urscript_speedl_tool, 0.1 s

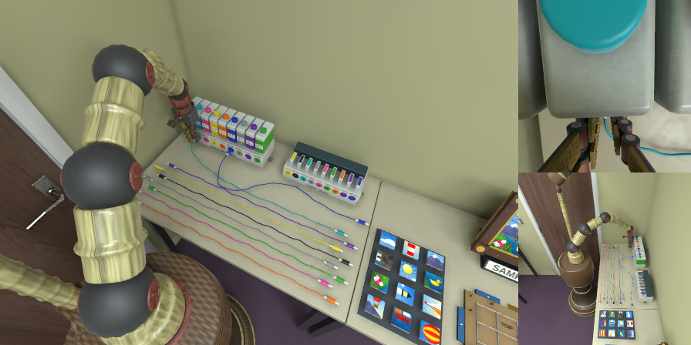R -276 833 812, 4 100 7, 90 0 -45, 13. Base. Camera 1708, 2 80 60, 100 -2 0

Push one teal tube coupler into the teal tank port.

speedl(in_tool([-0.006, 0.002, -0.006, 0.00, 0.00, 0.00]), a=5)
rq_move(208)
set_base([0.000, 0.000, 0.00])
